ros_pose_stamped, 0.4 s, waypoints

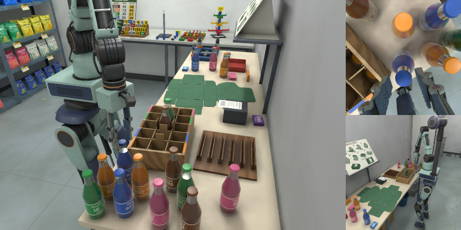R 295 -285 189, 0 0 -100, -34 -94 0, 45. Base. Camera 617 -853 655, -22 83 -52, 97 26 0
pose: {position: {x: 0.2947, y: -0.2847, z: 0.1888}, orientation: {x: 0.985, y: -0.173, z: -0.002, w: 0.000}}
gripper: {position: 0.0447}
base: {forward: 0.0000, left: 0.0000, turn_left: 0.000}

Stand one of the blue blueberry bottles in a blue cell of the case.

pose: {position: {x: 0.2948, y: -0.2849, z: 0.1733}, orientation: {x: 0.985, y: -0.174, z: -0.002, w: 0.002}}
gripper: {position: 0.0137}
base: {forward: -0.0006, left: 0.0000, turn_left: 0.000}
